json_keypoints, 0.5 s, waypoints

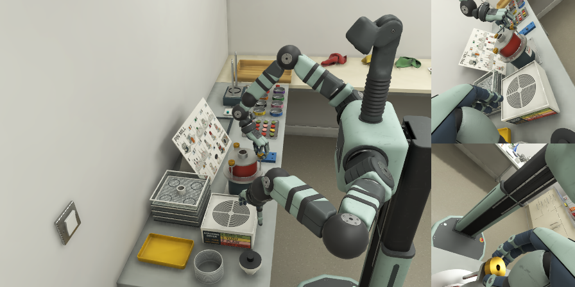R 408 -229 215, 0 0 -100, -87 49 0, 19, tips 13 23 104, 20 54 105, 4 54 105, -8 36 47. L 386 201 294, 0 0 -100, -50 87 0, 81, tips 13 11 103, 18 -89 104, 3 -90 105, -11 -90 102. Base. Camera 289 1048 1118, 20 -81 -55, -98 -20 -5
{"right": {"points": [407.9, -230.0, 334.7, 425.3, -239.0, 214.8, 391.5, -219.9, 214.7], "thumb": [13.1, 22.6, 104.4], "index": [20.4, 54.0, 104.9], "middle": [4.4, 54.1, 104.9], "ring": [-8.2, 35.8, 47.1]}, "left": {"points": [386.3, 200.9, 413.8, 361.5, 244.8, 293.9, 411.4, 157.4, 293.8], "thumb": [12.9, 11.0, 103.1], "index": [17.7, -89.2, 104.2], "middle": [2.9, -89.9, 104.9], "ring": [-11.0, -90.0, 101.8]}, "base": [0.0, 0.0, 0.000]}

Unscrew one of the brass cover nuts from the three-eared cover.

{"right": {"points": [408.5, -230.2, 334.5, 426.2, -240.4, 214.5, 391.0, -219.1, 214.5], "thumb": [13.1, 21.4, 104.4], "index": [20.4, 55.2, 105.0], "middle": [4.6, 55.3, 104.9], "ring": [-8.2, 35.4, 47.4]}, "left": {"points": [386.4, 201.1, 413.7, 361.6, 244.9, 293.8, 411.5, 157.6, 293.7], "thumb": [13.0, 10.3, 103.3], "index": [17.7, -89.6, 103.9], "middle": [3.0, -90.1, 104.9], "ring": [-10.9, -90.2, 101.8]}, "base": [-0.1, -0.2, 0.000]}
